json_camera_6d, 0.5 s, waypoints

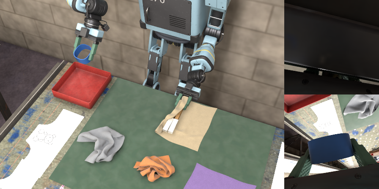R -251 -172 1498, -30 92 23, 85 37 -38, 73. L 183 53 1655, -44 69 -58, 90 31 -31, 33. Base. Camera 2158, -3 -66 -75
{"right": {"position": [-0.251, -0.172, 1.498], "rotation": [0.436, -0.082, 0.896, 0.847, 0.373, -0.379], "gripper": 0.073}, "left": {"position": [0.183, 0.053, 1.655], "rotation": [0.033, 0.656, 0.754, 0.897, 0.314, -0.312], "gripper": 0.033}, "base": [0.000, 0.000, 0.000]}

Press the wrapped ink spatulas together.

{"right": {"position": [-0.251, -0.172, 1.498], "rotation": [0.436, -0.082, 0.896, 0.847, 0.373, -0.378], "gripper": 0.068}, "left": {"position": [0.192, 0.054, 1.652], "rotation": [0.032, 0.656, 0.754, 0.897, 0.313, -0.311], "gripper": 0.031}, "base": [0.000, 0.000, 0.000]}
